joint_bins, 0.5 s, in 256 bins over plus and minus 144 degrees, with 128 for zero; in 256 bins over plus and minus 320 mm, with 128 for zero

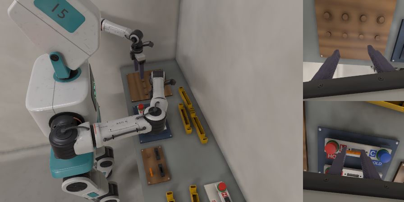R joints 83 -5 -96 70 -95 82 -104, 444 92 56, 0 0 -100, 1 -100 0, 39. L joints 110 76 -119 111 -89 80 -135, 396 391 109, 0 0 -100, 20 -98 0, 80. Torso joints 383. Base. Camera 240 -679 991, 15 67 -73, 97 -23 -2

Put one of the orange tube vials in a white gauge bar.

128 130 128 130 128 128 129 70 127 125 129 127 129 127 128 159 128 128 128 129
